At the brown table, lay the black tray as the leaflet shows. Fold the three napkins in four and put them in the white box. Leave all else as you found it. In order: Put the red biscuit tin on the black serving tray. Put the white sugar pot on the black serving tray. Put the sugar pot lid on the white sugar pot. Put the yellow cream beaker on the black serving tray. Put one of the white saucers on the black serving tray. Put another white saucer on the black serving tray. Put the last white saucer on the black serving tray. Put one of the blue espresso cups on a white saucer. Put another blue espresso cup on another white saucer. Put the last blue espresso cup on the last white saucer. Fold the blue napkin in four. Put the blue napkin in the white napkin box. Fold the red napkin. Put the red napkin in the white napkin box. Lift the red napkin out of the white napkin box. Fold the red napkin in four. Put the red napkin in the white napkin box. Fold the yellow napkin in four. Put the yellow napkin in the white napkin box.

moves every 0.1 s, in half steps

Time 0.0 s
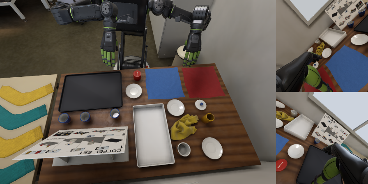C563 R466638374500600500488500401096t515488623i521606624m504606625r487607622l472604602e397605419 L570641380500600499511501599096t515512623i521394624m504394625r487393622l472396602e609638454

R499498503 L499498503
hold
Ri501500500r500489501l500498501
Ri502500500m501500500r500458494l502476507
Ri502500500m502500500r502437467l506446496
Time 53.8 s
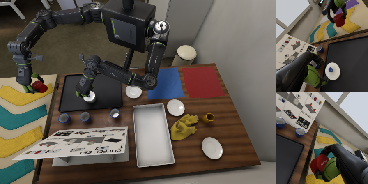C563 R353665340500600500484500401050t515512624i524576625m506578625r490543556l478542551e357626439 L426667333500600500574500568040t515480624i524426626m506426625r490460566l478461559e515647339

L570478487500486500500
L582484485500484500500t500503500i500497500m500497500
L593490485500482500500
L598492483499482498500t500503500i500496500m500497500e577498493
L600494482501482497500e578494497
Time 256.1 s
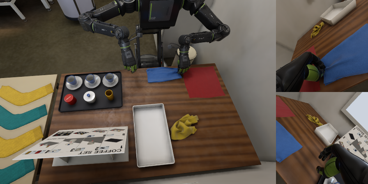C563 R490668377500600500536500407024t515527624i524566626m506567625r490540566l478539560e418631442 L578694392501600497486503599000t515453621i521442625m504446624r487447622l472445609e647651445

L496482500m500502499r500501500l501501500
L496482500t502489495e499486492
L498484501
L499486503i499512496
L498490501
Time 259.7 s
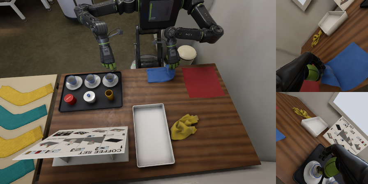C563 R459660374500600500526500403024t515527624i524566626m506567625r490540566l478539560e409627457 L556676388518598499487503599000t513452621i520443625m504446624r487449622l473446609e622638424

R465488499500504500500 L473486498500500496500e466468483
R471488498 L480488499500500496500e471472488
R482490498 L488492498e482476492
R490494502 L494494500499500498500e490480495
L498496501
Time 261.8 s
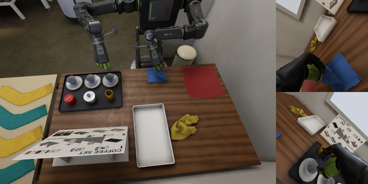C563 R453658374500600500524500403024t515527624i524566626m506567625r490540566l478539560e408626460 L533677385536593502486503599000t513451621i521443626m504446624r487449622l473446609e590624418

Re499500503 L464514495501500491500e439508505
L464516497501500491500
L467518498500500494500
Re500498500 L469522497500500494500e452524508
L473520498500500494500e457532511
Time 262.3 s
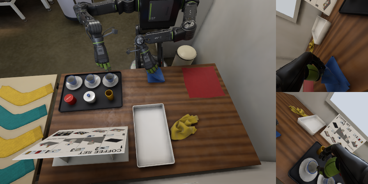C563 R453658374500600500524500403024t515527624i524566626m506567625r490540566l478539560e408626460 L524683383543590503486503599000t513451621i521443626m504446624r487449622l473446609e576627420

L478518500500500494500e461530511
L485514500500500496500e471518509
L487512501e477514507
L492506501499500498500e483514507
L496502501
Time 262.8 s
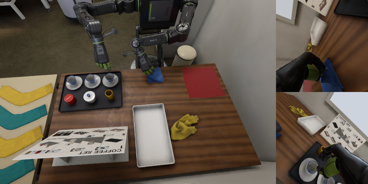C563 R453658374501600500524500403024t515527624i524566626m506567625r490540566l478539560e408626460 L520686383547588504486503599000t513451621i521443626m504446624r487449622l473446609e569633422

hold
L501500502
hold
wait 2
L501498502499500498500
L503498501500500496500
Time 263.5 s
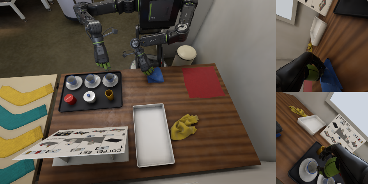C563 R453658374500600500524500403024t515527624i524566626m506567625r490540566l478539560e408626460 L519687383548588503487504599000t513451621i521443626m504446624r487449622l473446609e568634422

L503498503502500493500
L503498503501500491500e483510507
L501498502500500489500
L501498502502500488500i500511496e477522511
L501498504501500491500t503496499i500509497m501502500r500499500l500499500e485540512
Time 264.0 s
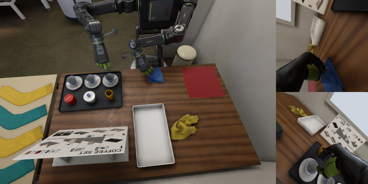C563 R453658374500600500524500403024t515527624i524566626m506567625r490540566l478539560e408626460 L520686383556583505487503599000t514451621i521443626m504446624r487449622l473446609e564636424

L503500503500500496500t502506502i500503499m500498501r500495500l499495500e494544511
Lt501513503i500499499m500496501r500492500l500494500e497528508
L505498502t501517504i499495500m500494501r500491500l499492500
Lt502516503i499494500l500494500
Lt500507501i500496500m500497500
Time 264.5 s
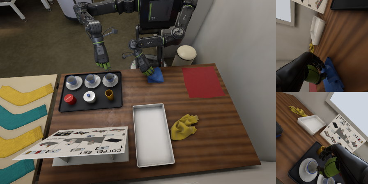C563 R453658374500600500524500403024t515527624i524566626m506567625r490540566l478539560e408626460 L520687383557582505487503599015t515469625i521439625m504439625r487439621l472437609e564643425

L501498502t500501500
Lt500501499i500497500m500496500r500497500l500497500
Lm500497500r500497500
Lt500502500
hold
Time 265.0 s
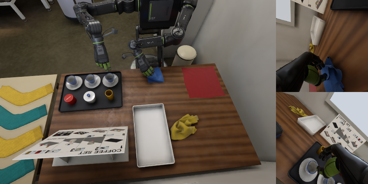C563 R453658374500600500524500403024t515527624i524566626m506567625r490540566l478539560e408626460 L520687383557582505487503599020t515471624i521435625m504436625r487436622l472434609e564642425

Lt500503500i500497500m500497500r500497500l500497500
hold
Lt500502500
Lr500499500
Lt500503500i500498500m500497500r500497500l500497500
L501496502
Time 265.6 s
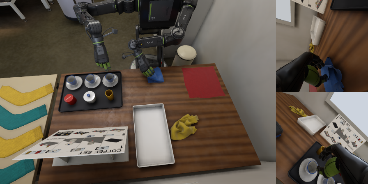C563 R453658374500600500524500403024t515527624i524566626m506567625r490540566l478539560e408626460 L520687383557582505487503599028t515475624i521432625m504432625r487431622l472429609e564642425

Lt500504500i500497500m500496500r500496500l501496500
L498492501500500504500m500498500
L496486501497500510500e505490496
L494480502498500516500e513476490
L494476500497500520500e519474488
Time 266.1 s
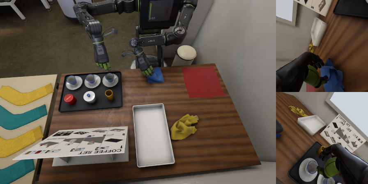C563 R453658374501600500524500403024t515527624i524566626m506567625r490540566l478539560e408626460 L518684382549587504487504599033t515478624i521429625m504429625r487428622l473426609e566640424

L496474501497500520500e523476489
L499472503498500522500e527472487
L503468503497500525500e537466485
L510468503497500525500e546468486
L512470502496502523500e541472488
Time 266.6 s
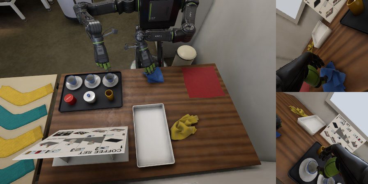C563 R453658374501600500524500403024t515527624i524566626m506567625r490540566l478539560e408626460 L518676382529596500486504599033t515478624i521429625m504429625r487428622l473426609e576632420

L510474503497500520500e538468492
L508482503500500515500e526472494
L505488502499500509500e514482497
Le504496500
hold
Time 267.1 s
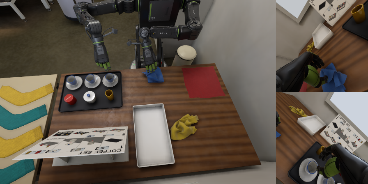C563 R453658374501600500524500403024t515527624i524566626m506567625r490540566l478539560e408626460 L519673383519598499486504599033t515478624i521429625m504429625r487428622l473426609e583626418

hold
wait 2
Rt500496501i500506501m500502500r500499501
Rt500484502i500519502m500512502r500498512l501499504
Rt500471501i498527501m499522503r499509538l501500525
Rt501467498i497531497m498533500r497544553l497524545
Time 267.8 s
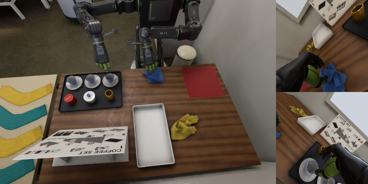C563 R453658374500600500524500403056t514511627i523585628m506579628r490538584l480537569e408626460 L519673382519598499486504599033t515478624i521429625m504429625r487428622l473426609e583627418

Rt501477496m498525498r498561540l492558538
Ri499511497m498516497r499550515l493561515
Rr500523500l496536497
Rr500512498l500512495
Rt500499500m500501500l500506497
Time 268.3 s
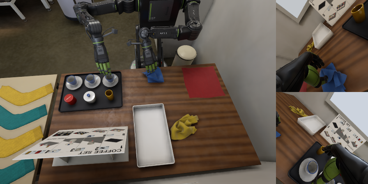C563 R453658374500600500524500403096t515489623i521606624m504606625r488602623l472600604e408626460 L519673382519598499486504599033t515478624i521429625m504429625r487428622l473426609e583627418

hold
Ri500499500l500502499 L505496502
R503498503t500501500 L512494502501500502500
R508498503t500502501i500498501m500498500r500498500l500499501 L522492502
R510498505i500499501 L537492502500502504500e539492495
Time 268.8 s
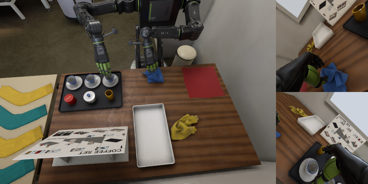C563 R453658374501600500524500403096t515489623i521605624m504606625r487606622l472604602e408626460 L521673383519598500486503599033t515478624i521429625m504429625r487428622l473426609e585626418

R514498503t500503501i500497501m500496500r500496500l500497502 L553488503498502507500e559482498
R520498503501496502500i500497501 L567484501499502509500e575488500
R527498504501492502500t500505501i500495500m500495500r500496499l500497502 L579482503499502509500e588494506
R535498506498490501500t500510502i500495501m500498500r500497499 L589478502497502510500
R540504508500486500500t500504500i500498500m500497500r500498500l500498501 L596480503500502511500
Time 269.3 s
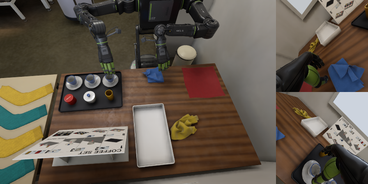C563 R458659374500600500527500404091t515494625i521599626m504600625r488600622l472599605e409626458 L537669383512599498488504599033t515478624i521429625m504429625r487428622l473426609e608624419

R546502508500480500500t500503500i500499500m500499500r500496500l500498501 L598478502500502511500
R553504509500476500500t500512501i500493501m500495500r500495500l500497501 L596482503500502511500
R556506510500472500500t500503500i500497500m500495500r500495500l500497501 L596484503499502509500e600502547
R558506510500470500500i500498499m500495500r500494500l500498501 L596488503498500507500e591500552
R559506509499470498500t500497499i500500499m500495500l500497501 L596492503500500506500e585504557
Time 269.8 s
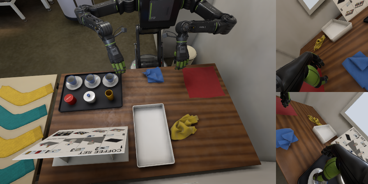C563 R473660376500600500550501414076t515503625i521594626m504594625r488593621l472595607e412627452 L566664383501600496489504599033t515478624i521429625m504429625r487428622l473426609e637624431

R559508509499470498500t500501499i500497499m500495500r500495500l500494502 L597498505e580508561
R559506509498470501500i500495500m500495500r500496500 L597502505501500502500e576506567
R560506511500468500500t500503500i500495500m500495500r500495500l500495501 L595504507499500503500e568504570
R560506511500468500500t500505500i500494500m500495500r500496500 L595506507
R559506509500470500500i500495500m500495500r500495500l500495500 L595508507
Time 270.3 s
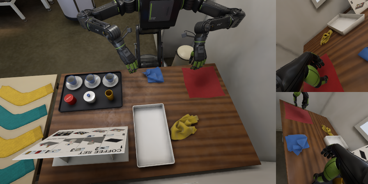C563 R490663378500600500574500433066t515505625i521587625m504586625r488585621l472586609e417629443 L592665384499600496490504599033t515478624i521429625m504429625r487428622l473426609e657626450

R559506509500470500500t500504500i500495500m500495500r500496500 L595510506
R560508511500470500500t500504500i500495500m500495500r500495500l500495500 L590508505
R560510511500470500500t500504500i500495500m500495500r500496500 L584506506
R560514511500470500500t500504500i500495500m500495500r500495500l500496500 L571506506
R563518512500470500500t500504500i500495500m500496500 L556504506
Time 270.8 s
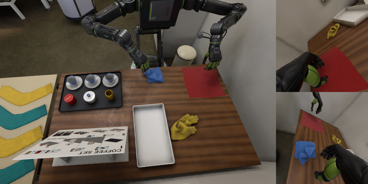C563 R507666381499600500590501457052t515512624i521579625m504578625r488578621l472580609e425632433 L616668386499600496490504599033t515478624i521429625m504429625r487428622l473426609e666628468

R565522513501472502500t500504500i500495500m500495500r500496500l500497500 L542502503
R565524513501472502500t500505500m500497500 L527502502
R565526513499472503500t500505500i500496500m500497500r500496500l501497500 L514500503
R568530514500474504500t500505500m500498500 L505498502
R569530516501474504500t500505500i500497500m500497500r500497500l500496500
